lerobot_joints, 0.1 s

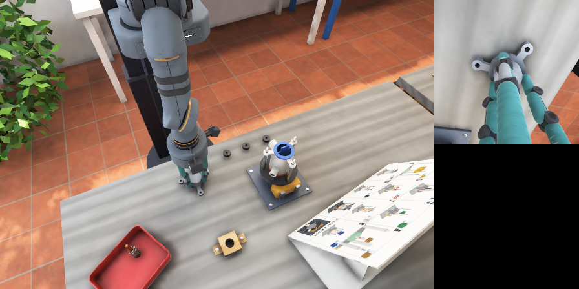R joints -21 37 56 120 -2 4 14, 501 -26 867, 0 0 -100, -51 -86 0, 40. Torso joints 884. Base. Camera 894 -88 1581, -55 20 -81, 39 92 -4
{"j1.pos": -21.5, "j2.pos": 37.3, "j3.pos": 56.1, "j4.pos": 120.4, "j5.pos": -1.6, "j6.pos": 4.1, "j7.pos": 14.2, "grip.pos": 32, "t1.pos": 884.3, "forward.pos": 0.0, "left.pos": 0.0, "turn_left.pos": 0.0}

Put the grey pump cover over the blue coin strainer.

{"j1.pos": -21.4, "j2.pos": 37.2, "j3.pos": 54.0, "j4.pos": 121.4, "j5.pos": -1.7, "j6.pos": 5.3, "j7.pos": 13.8, "grip.pos": 25, "t1.pos": 884.5, "forward.pos": 0.0, "left.pos": -0.1, "turn_left.pos": 0.0}
